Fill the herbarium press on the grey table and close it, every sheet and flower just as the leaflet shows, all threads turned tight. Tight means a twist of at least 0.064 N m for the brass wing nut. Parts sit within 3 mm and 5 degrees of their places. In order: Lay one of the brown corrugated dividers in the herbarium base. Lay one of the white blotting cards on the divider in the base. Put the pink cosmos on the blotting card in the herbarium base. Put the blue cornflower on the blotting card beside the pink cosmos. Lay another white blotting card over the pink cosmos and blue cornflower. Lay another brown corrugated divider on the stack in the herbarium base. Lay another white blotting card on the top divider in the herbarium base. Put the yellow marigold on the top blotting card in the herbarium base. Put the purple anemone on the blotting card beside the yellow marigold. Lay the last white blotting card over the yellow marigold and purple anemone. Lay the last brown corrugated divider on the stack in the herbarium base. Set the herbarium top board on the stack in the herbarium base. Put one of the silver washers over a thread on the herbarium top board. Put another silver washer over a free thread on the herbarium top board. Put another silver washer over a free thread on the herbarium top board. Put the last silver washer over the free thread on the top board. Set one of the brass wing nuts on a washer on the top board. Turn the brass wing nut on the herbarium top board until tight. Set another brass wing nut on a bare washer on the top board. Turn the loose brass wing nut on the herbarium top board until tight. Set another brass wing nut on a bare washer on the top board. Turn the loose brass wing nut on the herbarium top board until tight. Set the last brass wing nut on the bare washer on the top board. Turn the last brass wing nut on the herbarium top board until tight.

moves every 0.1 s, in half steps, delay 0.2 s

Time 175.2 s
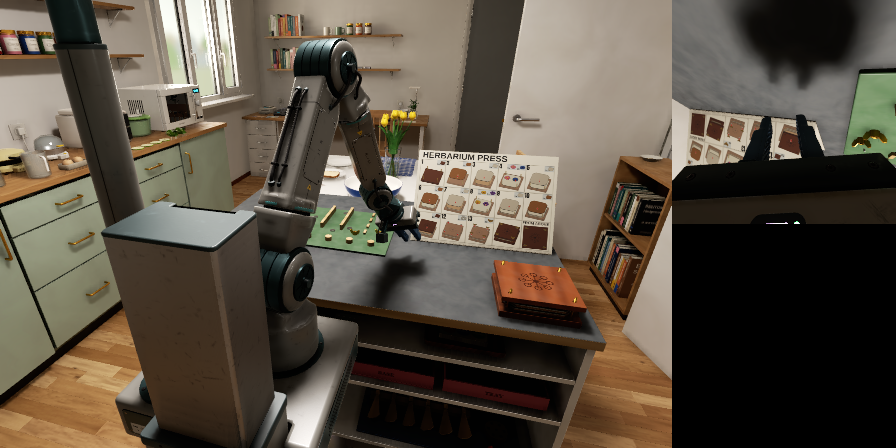C525 R551626500545579542415523547029e496508434

R377506586493496560500
R377504579485500557500e451528558
R379502572475506549500
R384500569466512538500
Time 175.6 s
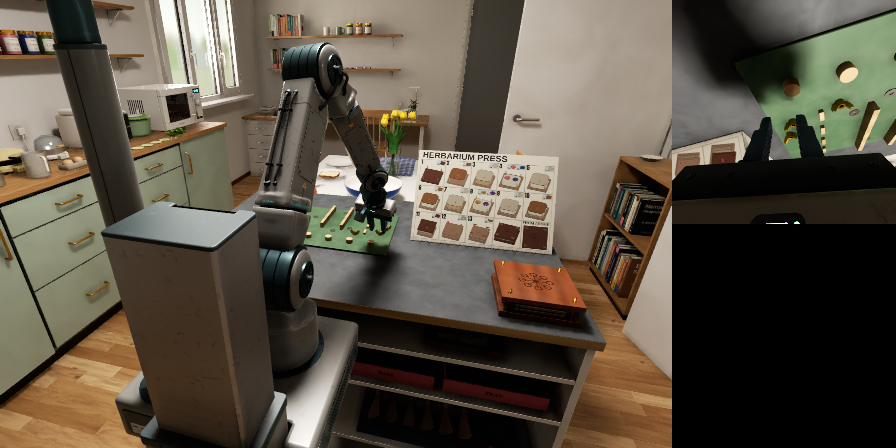C525 R527628518507592540412487545029e487512443

R388502571460520523500
R398506568456528508500
R422510559459532496500
R445510547467530487500
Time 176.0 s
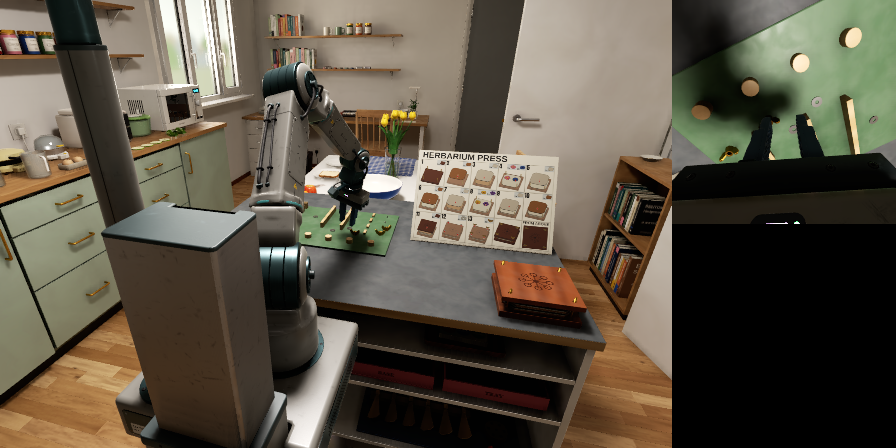C525 R504628532493599514422486561029e472523458

R472506526483520488500
hold
R502500499
R502500499501500502500
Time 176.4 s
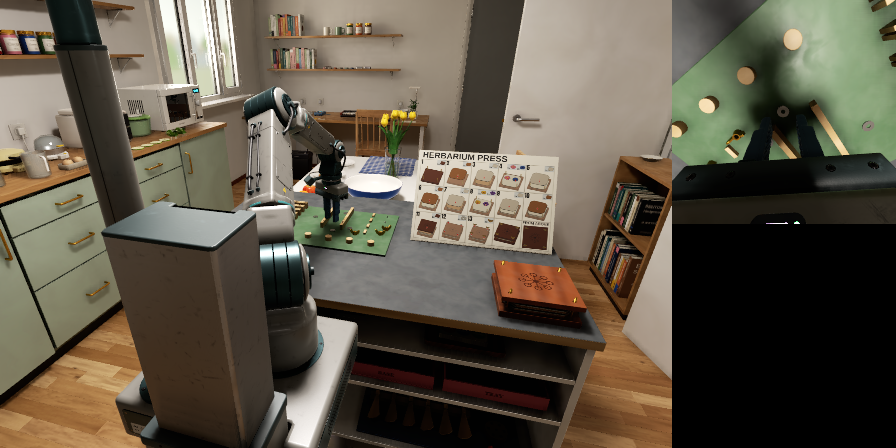C525 R496629538501600500431501573029e463533466

hold
hold
R503514500500500500496
R501530502
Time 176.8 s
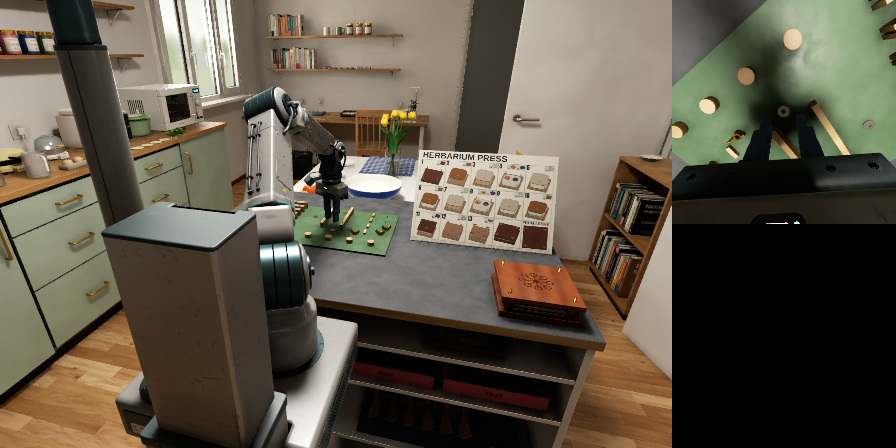C525 R497629538501600500431500573029e463532466

R501540502
R500538500
R502532499
R500526500
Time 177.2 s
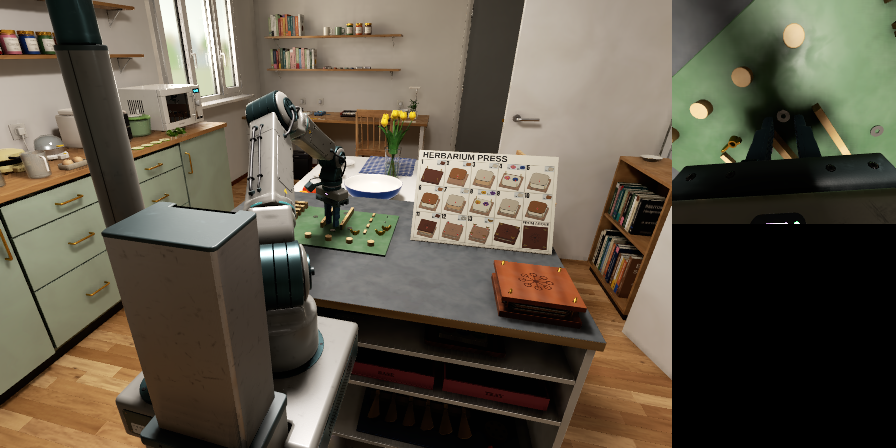C525 R497636538501600500431501573025e464536468

hold
R500504500
hold
hold
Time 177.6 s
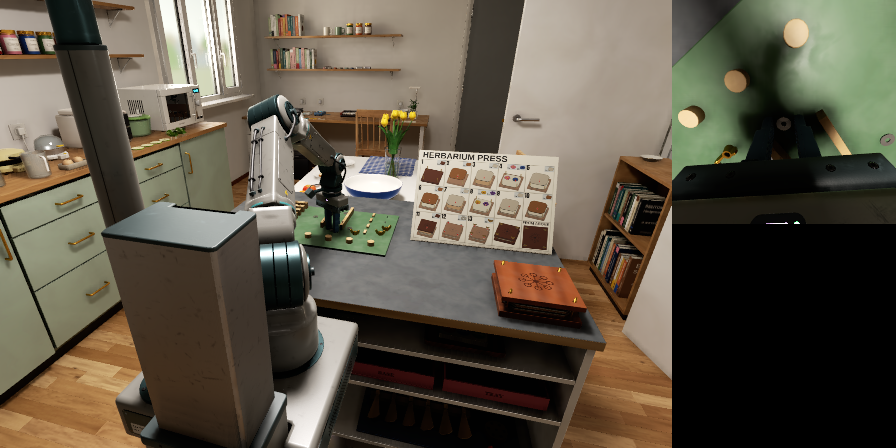C525 R497639538501600500431500573025e464537469

R500502500500500500488
hold
hold
R500502500500500500493
R500502500500500500493
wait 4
R500484500
R505466496
R520452480500502500500
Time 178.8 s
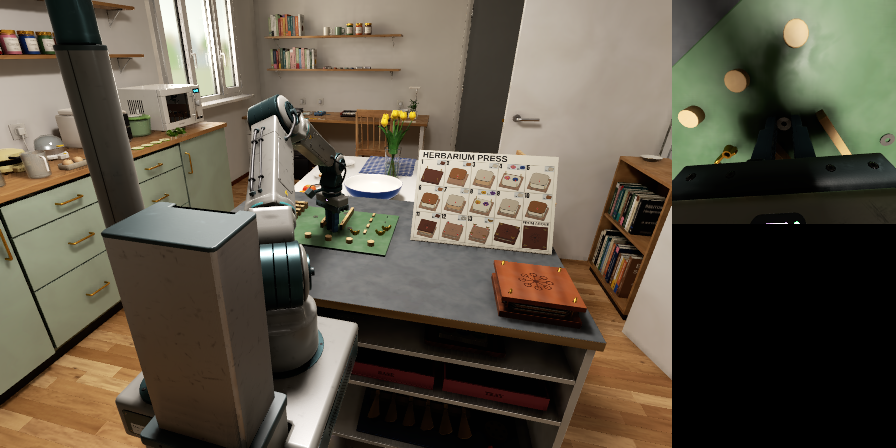C525 R497639538501600500431500573017e464537469

R540454460e509462473
R564466436500506500500e520456467
R583478417498508501500e531454464
R591484405498508501500e539454462
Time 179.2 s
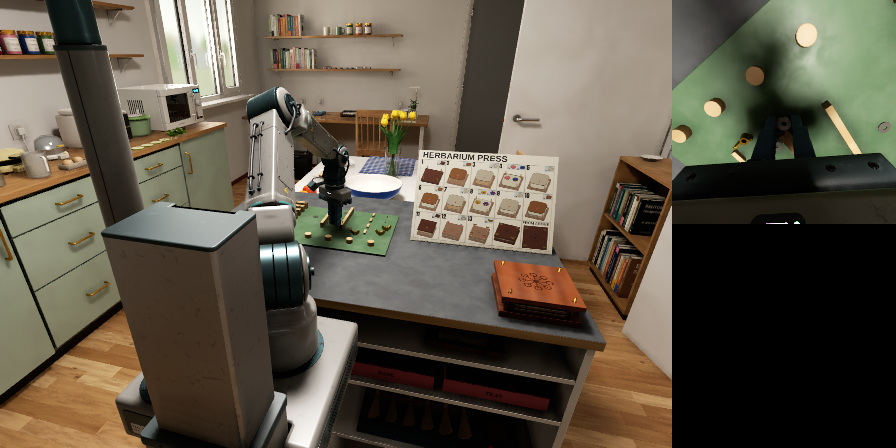C525 R502630533501600500432500573017e466529463

R593484404500506500500e539458462
R590484404500506500500
R590484404500508500500
R590486404499508498500
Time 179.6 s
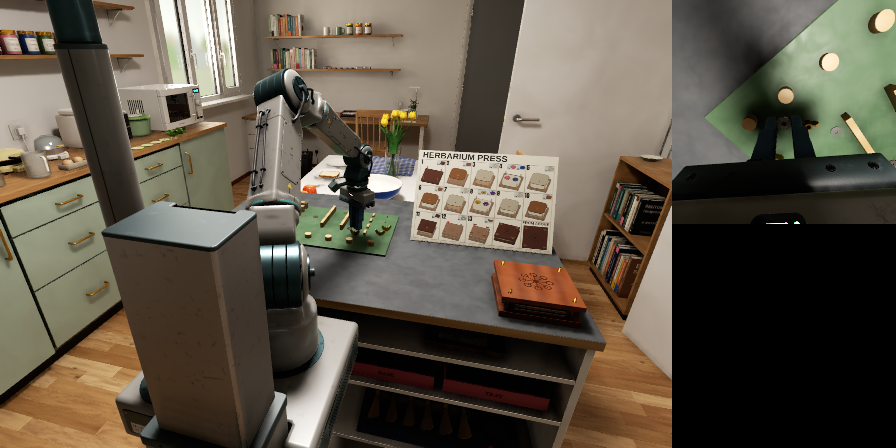C525 R521627514500600500436500577017e475520455

R590486404499508498500
R588484405500508500500
R590484404500508500500
R589484402500508500500
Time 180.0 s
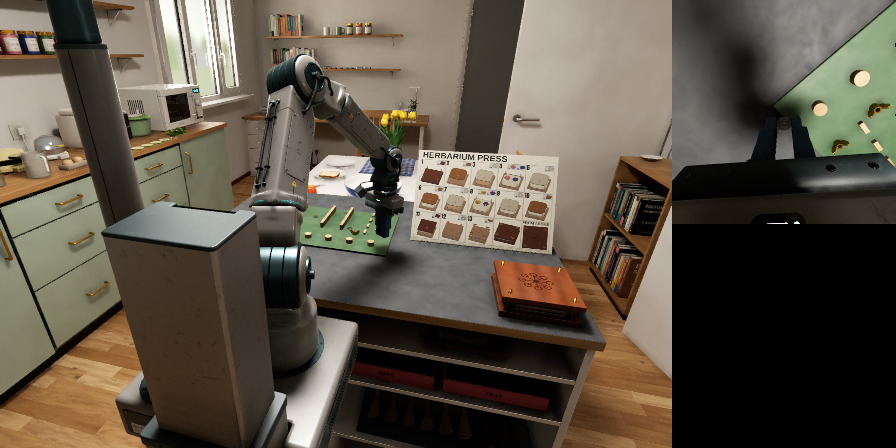C525 R539624494500600500441500580017e484514448

R589484402499508498500e542492476
R589486402497508500500
R588486405498508501500
R590486404500510500500
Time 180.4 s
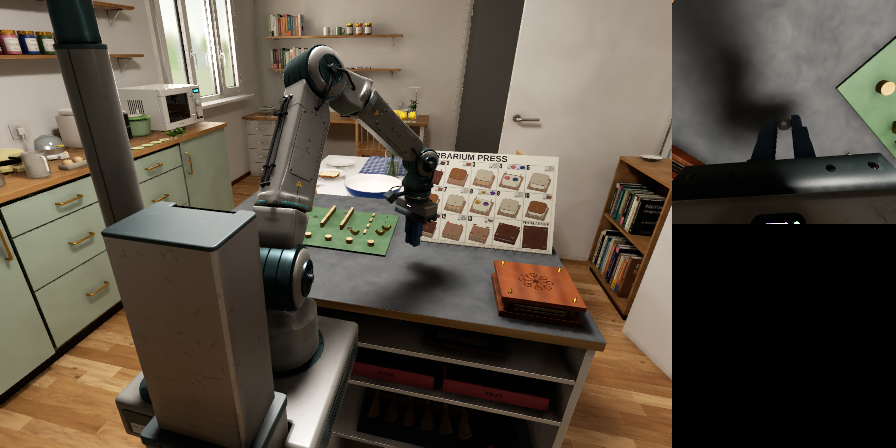C525 R557621474500600500445500584017e493512442

R589488402500510500500
R589490402499508498500
R590492404499508498500
R590496404500508500500
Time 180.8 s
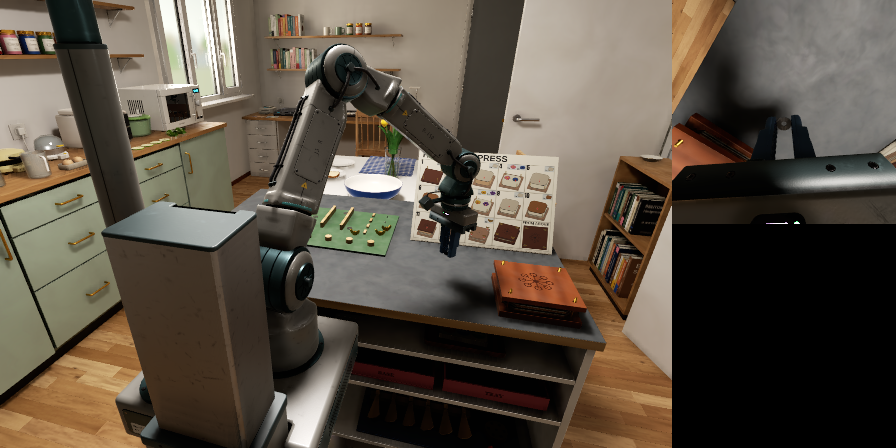C525 R576618454500600500451500587017e505513437

R587498406500510500500e565524483
R575500417500508500500e557524486
R557500436499506498500e543520487
R532500463e526512491
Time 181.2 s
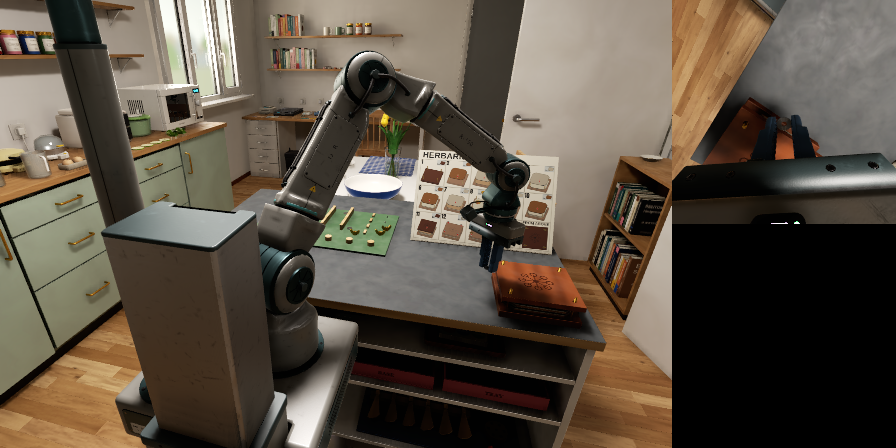C525 R594617434499600500456500590017e518517433

Re508504497
hold
hold
hold
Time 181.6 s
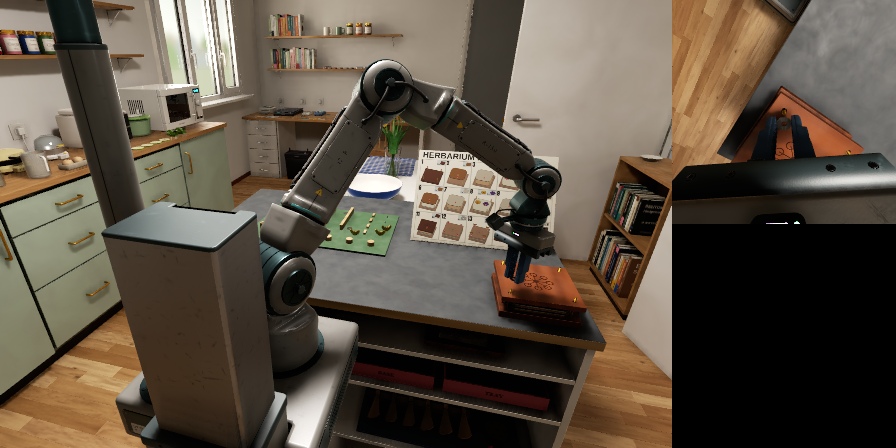C525 R599617428500600500458500591017e521519432

hold
R500502500
R500506500
R500510500
R500512500
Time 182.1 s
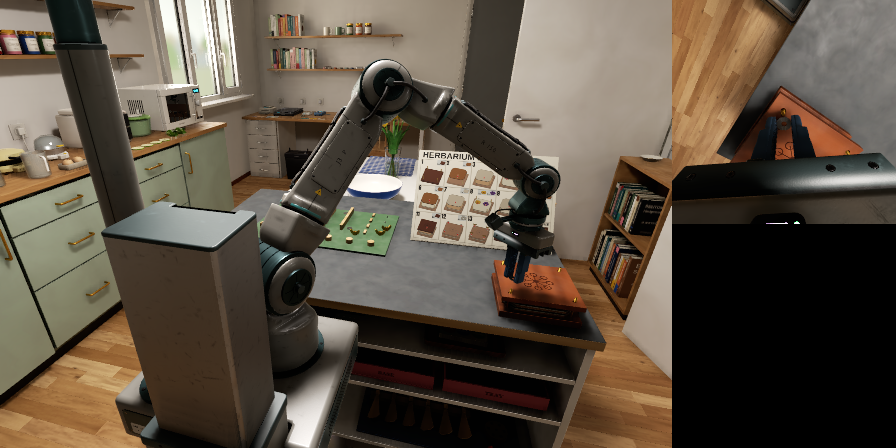C525 R599618428500600499458501591017e521519432

R499512498
R500512497
R500512497
R500512500
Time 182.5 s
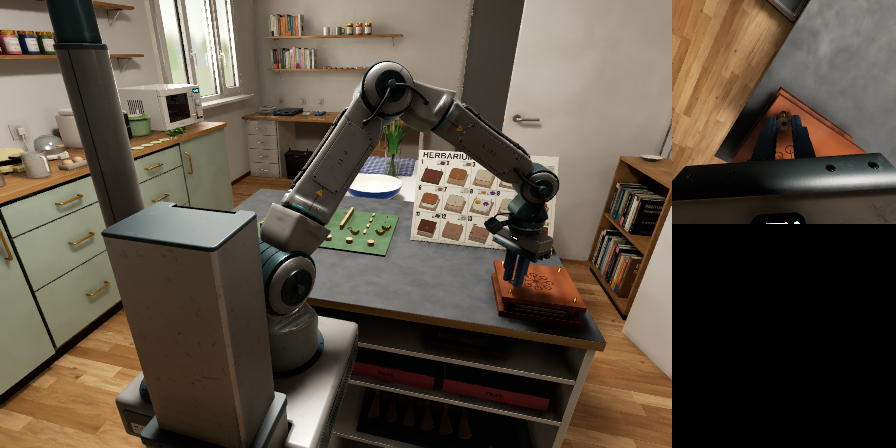C525 R599620428500600500458501591017e522520432

R499512498
R499512498
R500512500
R501512502
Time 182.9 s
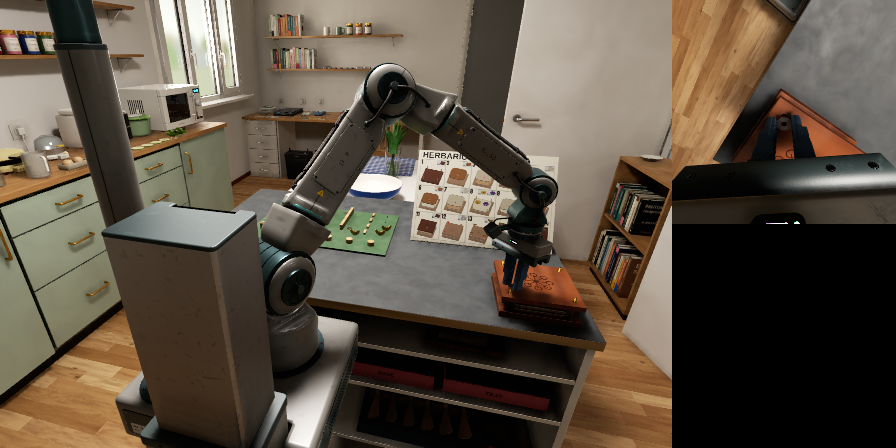C525 R599623427500600499458501591017e523521433

R500512500
R500512500
R500510500
hold
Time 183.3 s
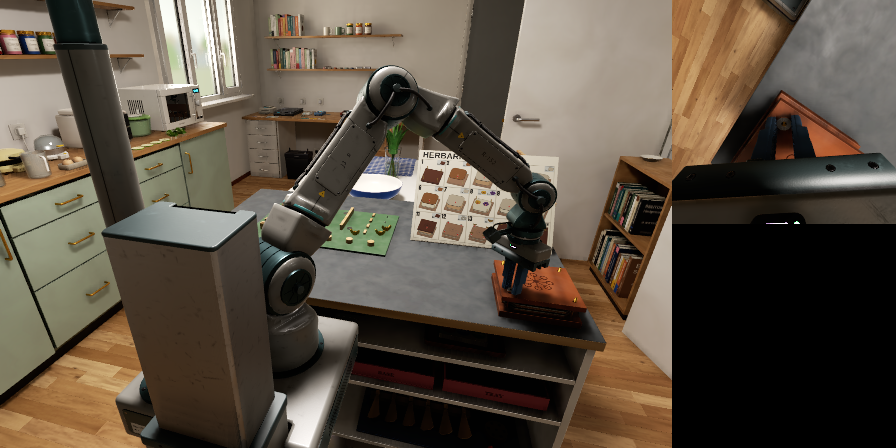C525 R599625427500600499458501591017e524522433

hold
hold
R500500500500500500510
R500500500500500500508
hold
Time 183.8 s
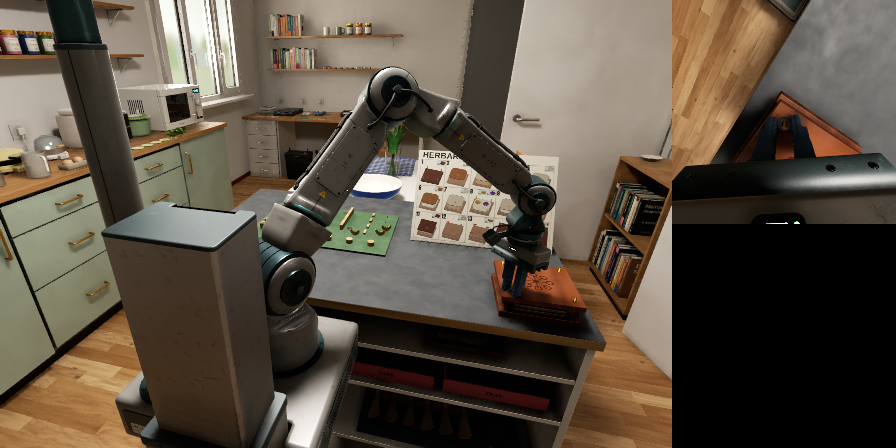C525 R599626427500600499458501591017e524522433

hold
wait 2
R498478501500500500503
R495458506
R470456533503492500500
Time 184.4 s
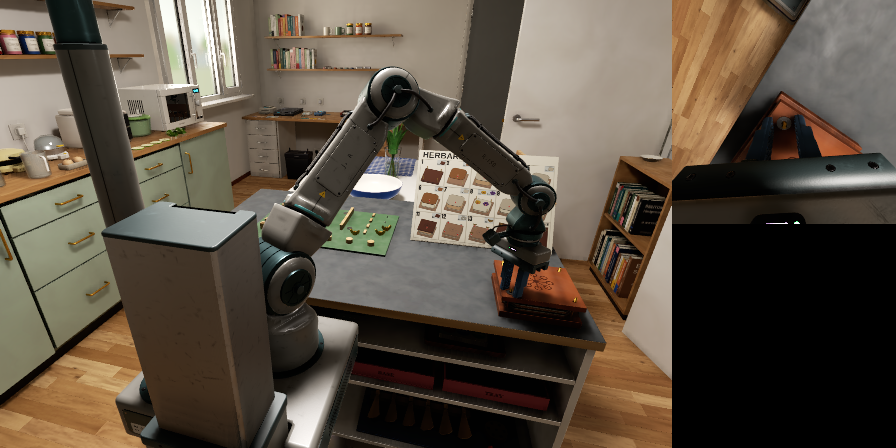C525 R599626427500600499458501591026e524521433

R440474563503484500500
R420488589504480499500
R413494597504478499500e433472514
R411498598504476499500e435478514
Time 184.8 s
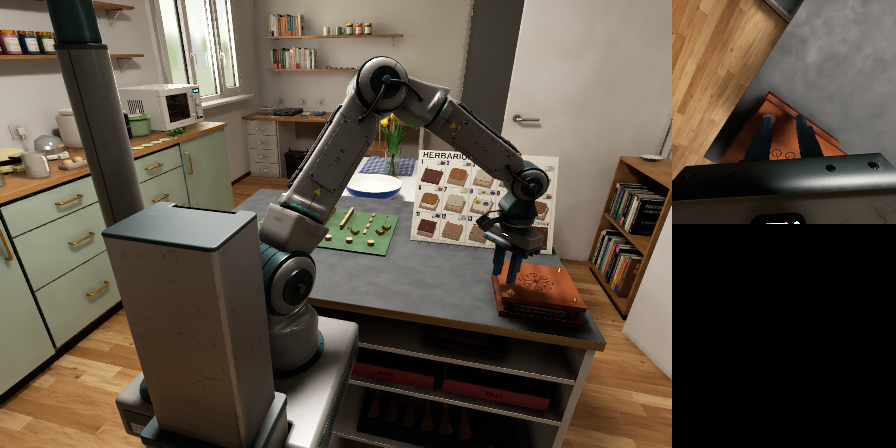C525 R592619436500600501452499587028e514515433

R412500600503474500500
R412502600504474499500
R414502601506474501500
R414504601506474501500
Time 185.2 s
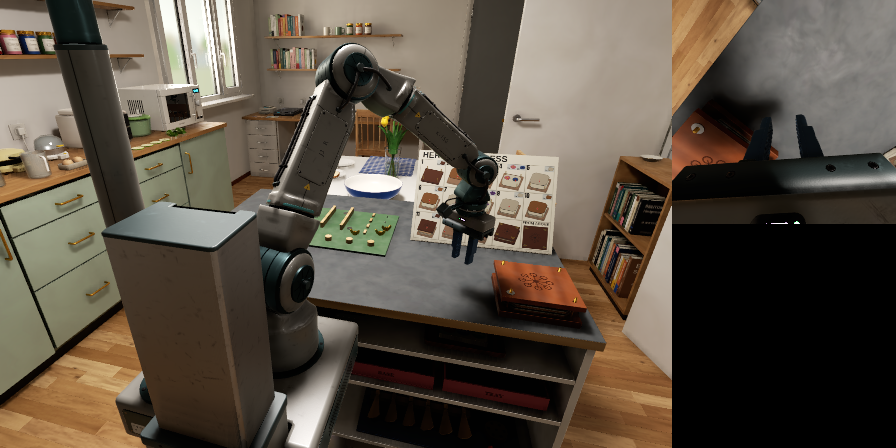C525 R574618456500600504437497578028e501511435

R415504603504474499500
R416506601504474499500
R415506603504474499500
R415506603506474498500
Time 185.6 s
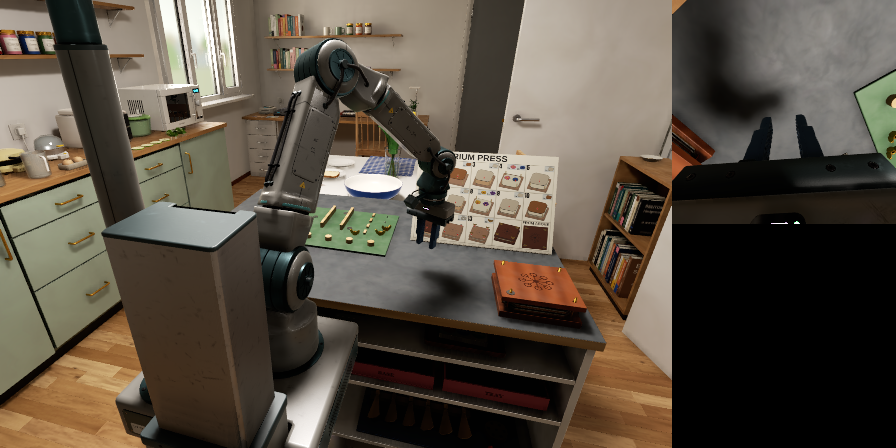C525 R556619477500600507424495565028e493510438

R416508604506474498500e463512531
R418508603506474498500
R418508603506474498500
R416508601506474498500
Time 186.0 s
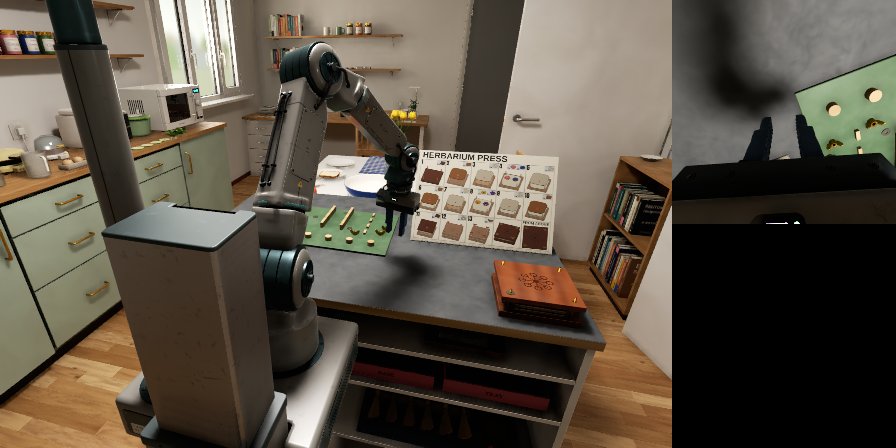C525 R539621499500599511413495549028e486512444

R416508601505474496500
R416510601505474496500
R415510603505474496500
R416508601506474498500
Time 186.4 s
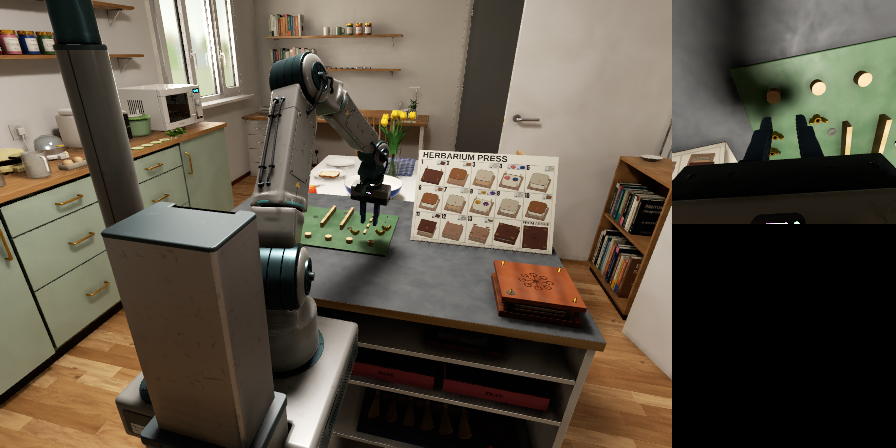C525 R521622520500599514405495532028e479517452

R416510601506476498500
R416512601506476498500e465548547
R414512601505478496500
R414512601505478496500
